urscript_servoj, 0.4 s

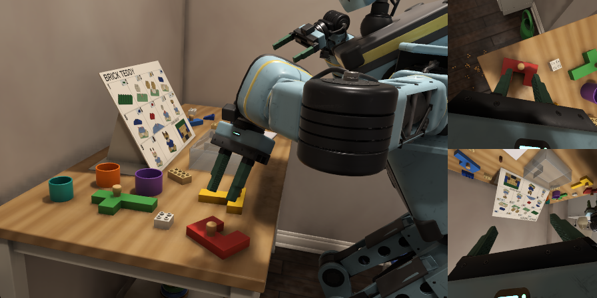R joints 37 63 55 143 -76 90 -2, 356 -338 329, 73 46 -51, -64 73 -25, 110. L joints 124 66 -94 139 -112 104 127, 408 336 105, 24 36 -90, 83 -55 0, 42. Torso joints 329. Base. Camera 289 954 395, 18 -93 -32, -97 -22 7
servoj([0.6396, 1.0948, 0.9537, 2.5039, -1.3337, 1.5637, -0.0308]) # right
rq_move(0) # right
servoj([2.1588, 1.1561, -1.6350, 2.4288, -1.9536, 1.8187, 2.2181]) # left
rq_move(159) # left
set_torso([0.329])
set_base([0.000, 0.000, 0.0000])

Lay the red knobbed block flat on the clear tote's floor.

servoj([0.6399, 1.0956, 0.9538, 2.5032, -1.3335, 1.5638, -0.0303]) # right
servoj([2.0339, 1.1897, -1.6977, 2.3721, -2.1283, 1.7058, 2.1782]) # left
set_base([0.000, 0.000, 0.0003])
